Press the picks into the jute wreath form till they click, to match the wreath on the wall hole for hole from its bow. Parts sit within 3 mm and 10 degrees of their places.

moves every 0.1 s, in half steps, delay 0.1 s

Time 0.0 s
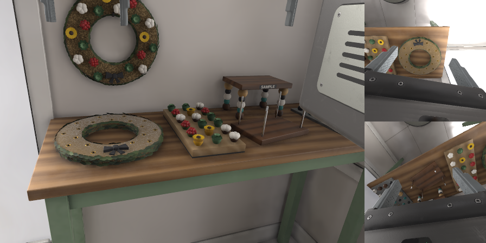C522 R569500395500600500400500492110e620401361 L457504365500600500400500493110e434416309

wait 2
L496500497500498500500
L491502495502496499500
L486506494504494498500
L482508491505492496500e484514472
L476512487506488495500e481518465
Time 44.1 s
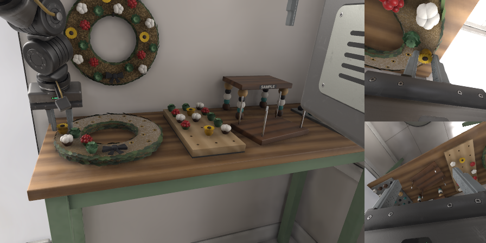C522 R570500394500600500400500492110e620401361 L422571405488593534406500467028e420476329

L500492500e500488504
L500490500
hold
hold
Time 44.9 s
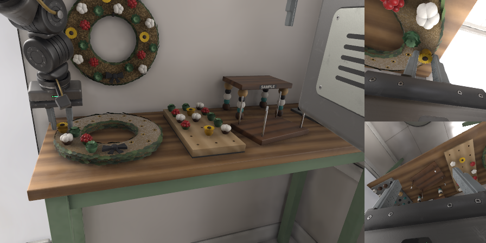C522 R569500395500600500400500492110e620401361 L422570406489594532406500467028e420475330

L502502499500500500510
L502500499500500500508
L502498499
hold
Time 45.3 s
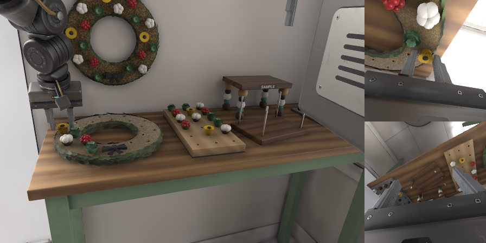C522 R569500395500600500400500492110e620401361 L422571406489594532406500467037e420475330

L501498497
L499476498
L504454503500500500505
L528454517500506500500
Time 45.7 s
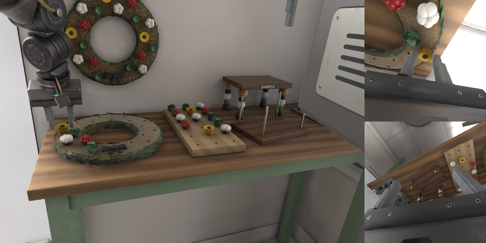C522 R569500395500600500400500492110e620401361 L422567406489594532406500467036e420474329

L558472532500512500500
L586488547500518500500
L602496557500520500500
L608500561500520500500e542490577
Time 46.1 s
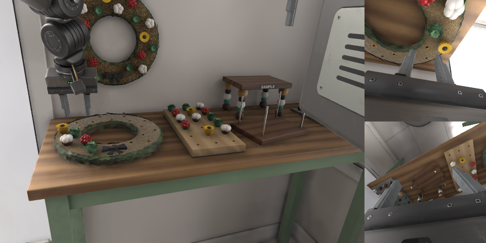C522 R569500395500600500400500492110e620401361 L436563413492594533403500477041e424472337

L610502562500522500500
L610502562500522500500
L610504560500522500500
L610504560500522500500
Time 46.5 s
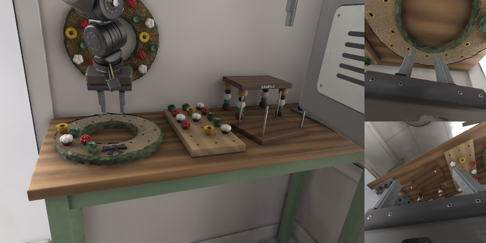C522 R569500395500600500400500492110e620401361 L459564427497594534400500493041e433472352

L610504560500522500500e564504571
L610504560500522500500e570504570
L611504559500522500500e576500568
L612504561502522499500e582508567
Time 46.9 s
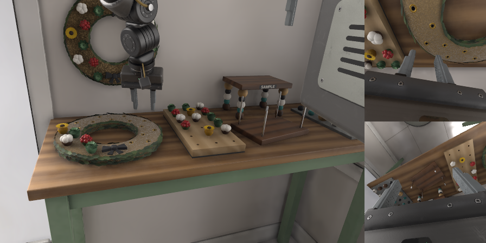C522 R569500395500600500400500492110e620400361 L478565437502594534400500506041e447473366

L607502559502522499500e580506559
L586500547500518500500
L561500533500512500500
L533500517500506500500
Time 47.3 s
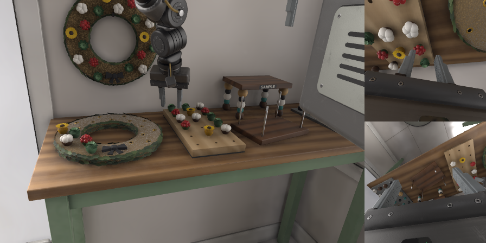C522 R569500395500600500400500492110e620401361 L495565446506594533402500518041e460474376

hold
L500500500
hold
hold
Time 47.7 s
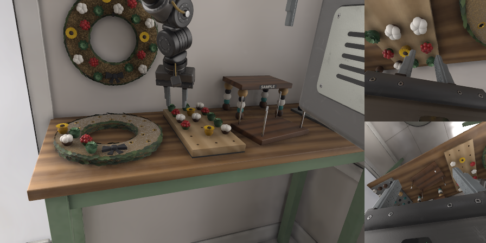C522 R569500395500600500400500492110e620401361 L496565447506594533402500519041e462474376

L500516500
L497532499
L497536499
L498522501
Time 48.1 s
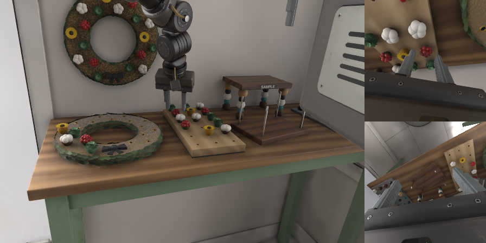C522 R569500395500600500400500492110e620401361 L496570447506594533402500519041e462477377

L500510500
hold
L502500499
L502500499500500500478
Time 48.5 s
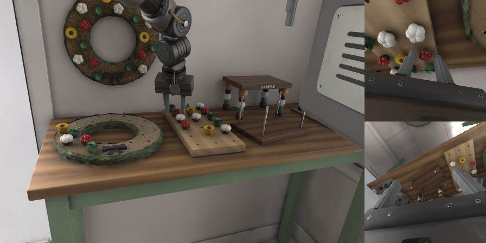C522 R569500395500600500400500492110e620401361 L496571447506594533402500519041e462478377

hold
hold
hold
hold
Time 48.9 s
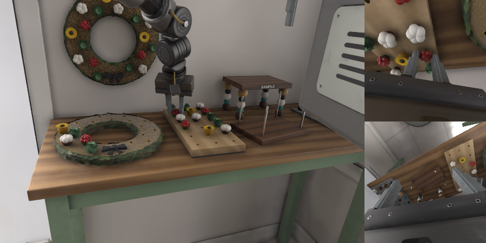C522 R569500395500600500400500492110e620401361 L496571447506594533402500519028e462478377

hold
L500484500
L500456500
L483444493e479458488
L453460476
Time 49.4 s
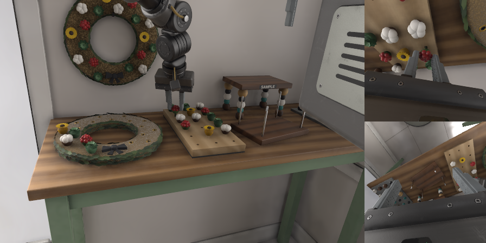C522 R569500395500600500400500492110e620401361 L496565447507594534402500519028e461474376

L420484459500500500500
L398494450
L388494448
L386492445e421484430
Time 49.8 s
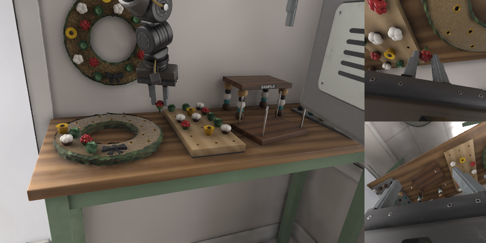C522 R569500395500600500400500492110e620400361 L475562437507594534402500519028e446472365

L388492444
L390490445
L389492445
L389492445
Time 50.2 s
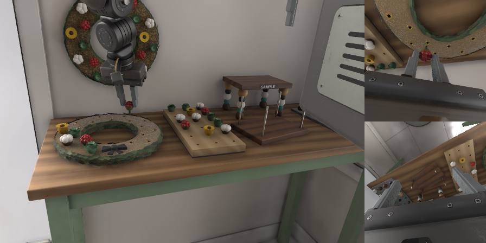C522 R569500395500600500400500492110e620401361 L457560428507594534402500519028e433470351

L386492445
L388492444e455492426
L400492451
L423494462
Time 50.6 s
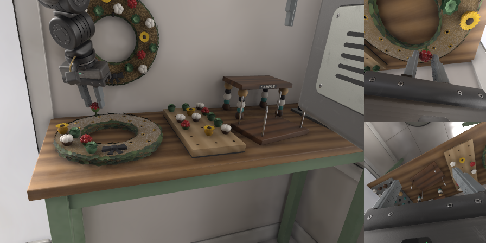C522 R569500395500600500400500492110e620401361 L433559416507594534402500519028e424469337

L453496476
L478498491
hold
hold
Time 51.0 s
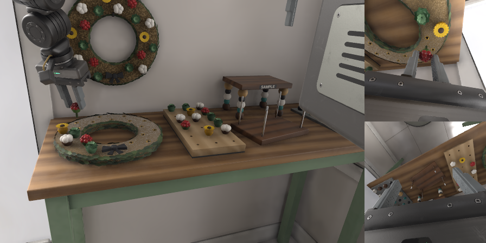C522 R569500395500600500400500492110e620401361 L429559414507594534402500519028e422469333

L502500499
hold
hold
L500526500
L500550500
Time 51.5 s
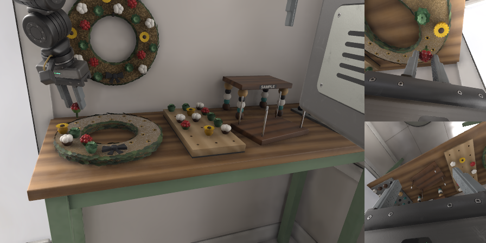C522 R569500395500600500400500492110e620401361 L429559414507594534402500519028e422470334

L500558500
L498546501
L500536500
L502532499
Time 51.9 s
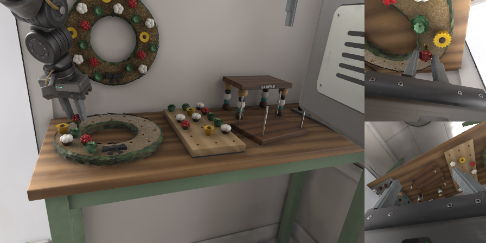C522 R569500395500600500400500492110e620401361 L429570414507594534402500519028e423475336

L502522499
hold
L500502500
L499492498
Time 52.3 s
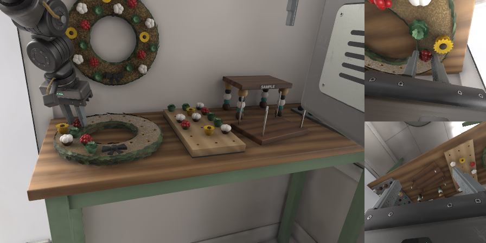C522 R569500394500600500400500492110e620401361 L429571414506594534402500519028e423476336

L499490498
hold
hold
hold
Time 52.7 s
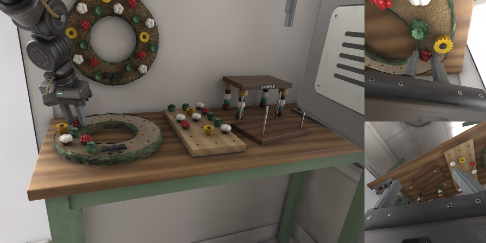C522 R569500395500600500400500492110e620401361 L429571414506594534402500519028e423475336

L503494501
hold
hold
L502500499
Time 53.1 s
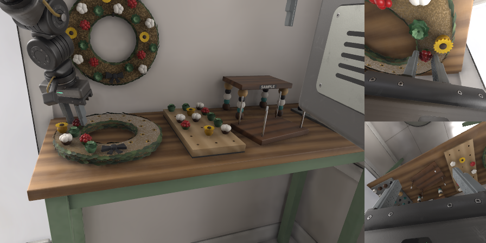C522 R569500395500600500400500492110e620401361 L429571414506594534402500519028e423475336

L502500499500500500510
L502500499500500500508
hold
hold
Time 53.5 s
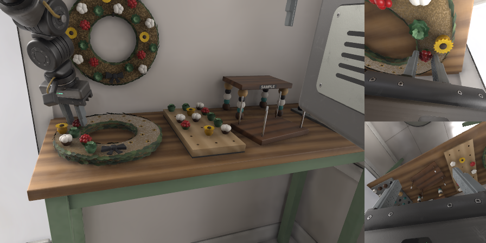C522 R569500395500600500400500492110e620401361 L429571414506594534402500519036e423475336

L501486497
L501462497e496476491
L518452505500500500505
L546462511
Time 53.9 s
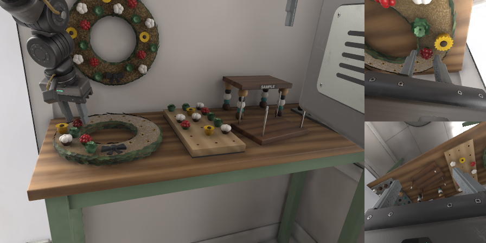C522 R569500395500600500400500492110e620400361 L429566414506594534402500519036e423472335

L579482521
L604492529
Re500502500 L617498534e533494557
L621502534e540492563
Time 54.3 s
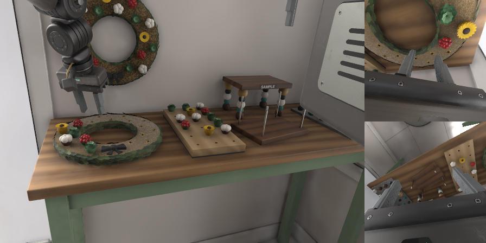C522 R569500395500600500400500492110e620400361 L447563419506594534402499519041e427471343

L622502536e547498568
L623504533e551504568
L621506534e559504571
L621506534e563506569
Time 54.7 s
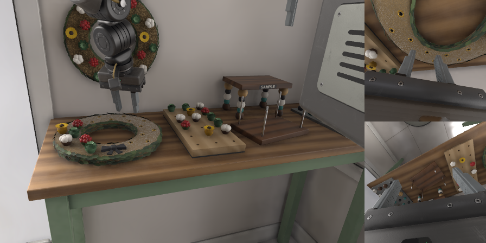C522 R569500395500600500400500492110e620401361 L471564426506594534402499519041e437471356

L620506535e569506569
Re498494501 L621504534e576504568
L610506529e574506560
L585504523e560506544
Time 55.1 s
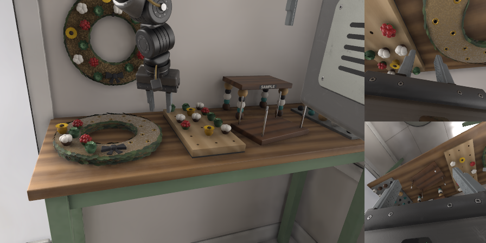C522 R569500395500600500400500492110e620401361 L491565432506594533402500519041e451472369

Re499496503 L552498515e535500525
L523500506501500497500e515498508
L504502500e501504502
Le497500499
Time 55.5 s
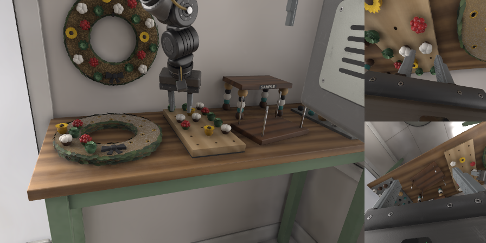C522 R569500395500600500400500492110e620401361 L500565434506594534402500519041e456473373

hold
hold
L502516499
L500532500
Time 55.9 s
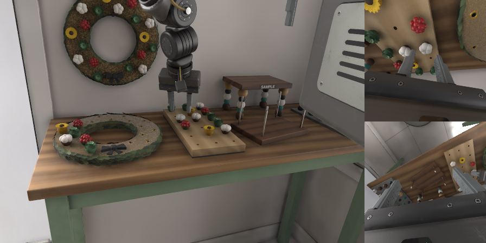C522 R569500395500600500400500492110e620400361 L500566434507594534402500519041e456473373

L500536500
L498524501
hold
L502504499
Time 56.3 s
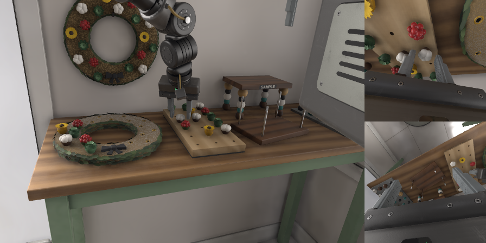C522 R569500395500600500400500492110e620400361 L500571435507594534402501519041e456476373

L502500499
L500500500500500500478
hold
hold
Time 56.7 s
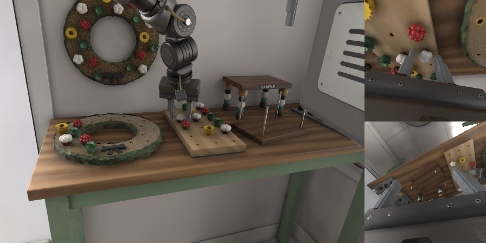C522 R569500395500600500400500492110e620400361 L500571435507594534402500519037e456477373

hold
hold
hold
L502484499
L502456499
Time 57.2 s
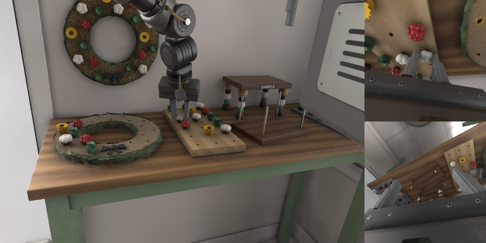C522 R569500395500600500400500492110e620400361 L500571435507594534402500519028e456476373

L485446496
L454460493
L423484489e455482467
L401494488
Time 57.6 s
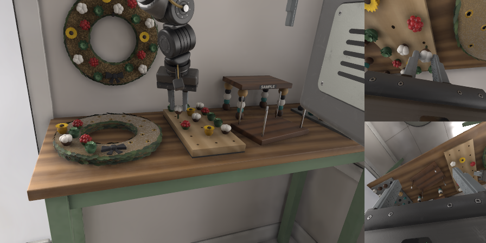C522 R570500395500600500400500492110e620401361 L495563434507594534402500519028e450471369

L391494487
L388492486
L392492484
L392494484e453492450
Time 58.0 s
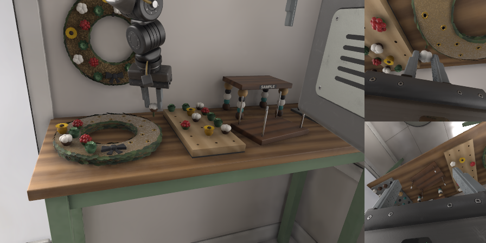C522 R569500395500600500400500492110e620401360 L474562431507594534402501519028e439471359

L390494485
L391492487499500503500
L391492487
L390492485
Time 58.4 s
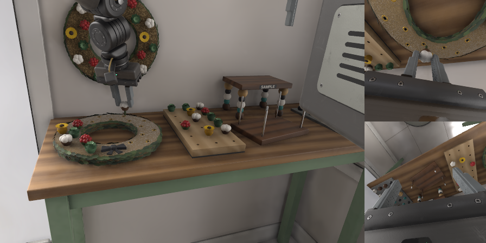C522 R569500395500600500400500492110e620401361 L453560428507594534402500519028e432470350

L389494483
L390492485e482496473
L403494488e486496480
L424494490e491498487
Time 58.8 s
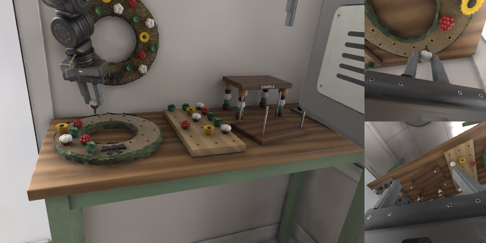C522 R569500395500600500400500492110e620401361 L430559425506594533402500519028e428469344

L452496492e494498492
hold
L496498500
hold
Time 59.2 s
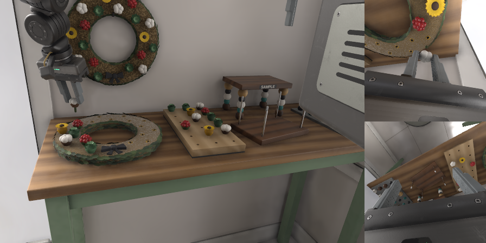C522 R569500395500600500400500492110e620400361 L424559424506594533402500519028e427469343

hold
L501526502
L498550501
L498558501
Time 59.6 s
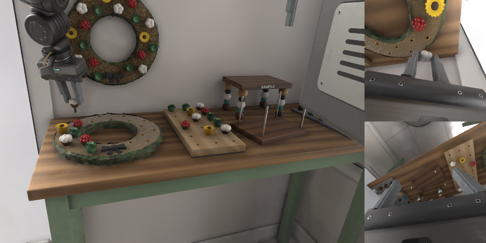C522 R569500395500600500400500492110e620400361 L424563424506594533402500519028e428472345

L498546501
L500536500
L502532499
L502522499
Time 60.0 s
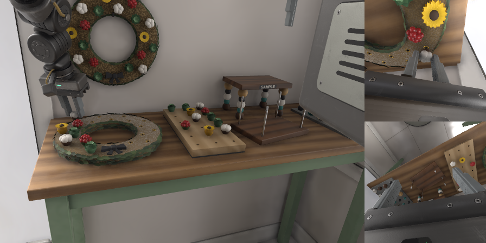C522 R569500395500600500400500492110e620400361 L424570425506594533402500519028e429477346

hold
L500502500
L500492500
L500490500
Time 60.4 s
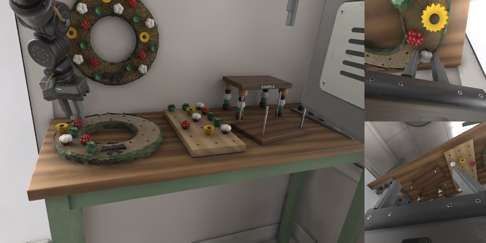C522 R569500395500600500400500492110e620400361 L424571425506594534402500519028e429477346

L502490499500500500500
hold
hold
hold
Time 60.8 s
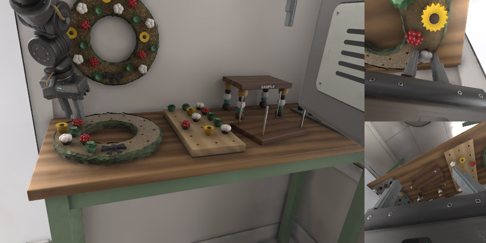C522 R569500395500600500400500492110e620400361 L424570425506594534402499519028e429476346

hold
L502498499
L502500499500500500510
L502500499500500500508
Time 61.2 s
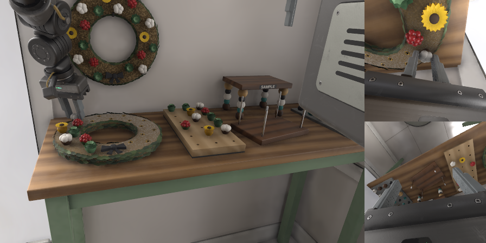C522 R569500395500600500400500492110e620400361 L424571425506594534402500519028e429476346

hold
hold
L499498498
L499476498
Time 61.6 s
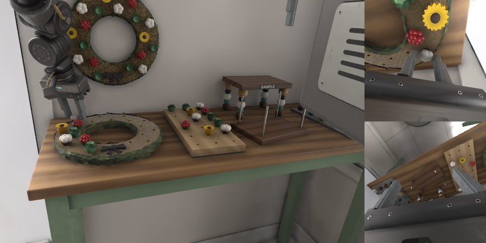C522 R569500395500600500400500492110e620400361 L424570425506594534402500519036e429476346

L504454500500500500505
L529450506
L558468509e503476505
L588486519e515484522
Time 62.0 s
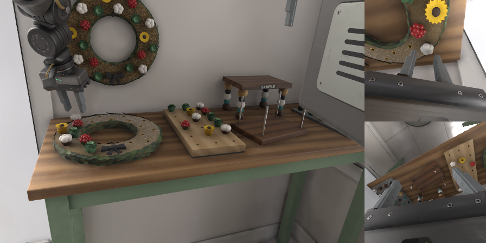C522 R569500395500600500400500492110e620400361 L429563425506594534402500519041e428472345

L603494528e523488533
L612500534
L612502537
L612502538
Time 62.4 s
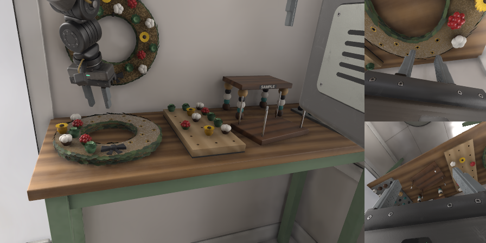C522 R569500395500600500400500492110e620401361 L446562430506594534402499519041e434471353

L611504541
L608504547e559502562
L607504550e565502564
L604504554e574506564
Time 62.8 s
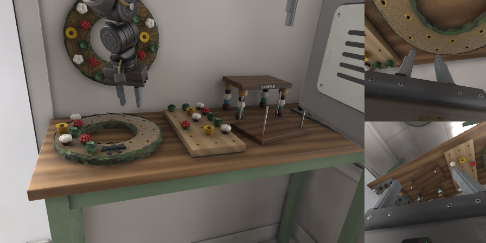C522 R569500395500600500400500492110e620401361 L469563440506594534402499519041e445472364

L603504556e580512563
L601504560e589510563
L600502562e596512560
L596504564e603516556
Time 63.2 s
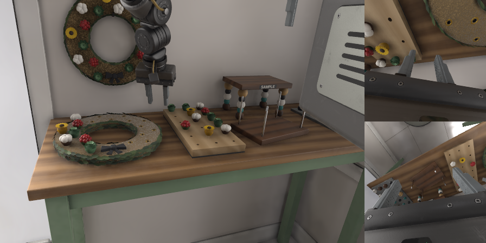C522 R569500395500600500400500492110e620401361 L487564450506594533402500519041e462474376

L592506564e609520549
L574502555502500499500e593512535
L554500542e573514527
L527500523e539510512
